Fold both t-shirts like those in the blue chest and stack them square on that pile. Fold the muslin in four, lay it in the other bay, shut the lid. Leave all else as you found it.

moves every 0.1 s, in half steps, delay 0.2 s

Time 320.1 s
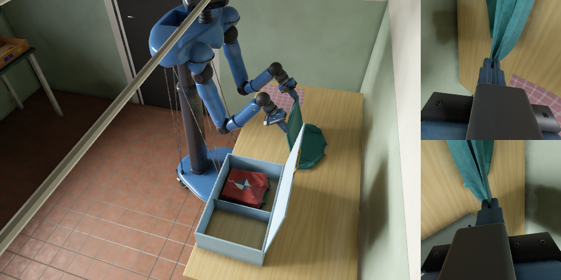C545 R580814569556580479575440471003e494824600 L606814637556580479425560529003e532823689

R444558521502500508500 L444560521502500508500
R444558523502500508500 L444560521502500508500
R446558522502500508500 L444558521502500506500
R445558520502500508500 L443558519502500506500
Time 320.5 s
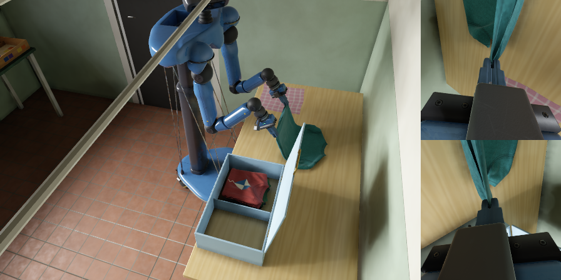C545 R569826574552583480578444470003e481827604 L595826641552583480422556529003e522826697

R445558520504500505500 L445556518502500508500
R448554522504500505500 L447554520502500508500
R448552522502500508500 L447554520502500508500
R449550519502500508500 L449552519504500505500
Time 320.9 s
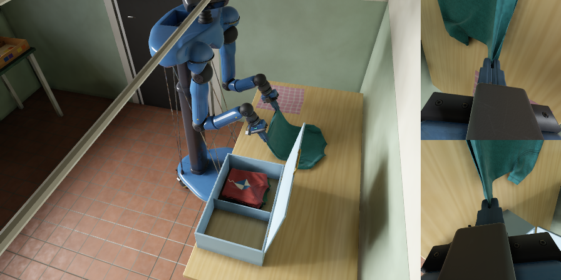C545 R557839578548586482580449469003e464826610 L583838646548586481420551530003e511827709

R449550519502500506500 L449548519504500505500
R449546519501500504500 L449546519502500506500
R449544519501500504500 L449544517
R451542519 L451540517501500504500
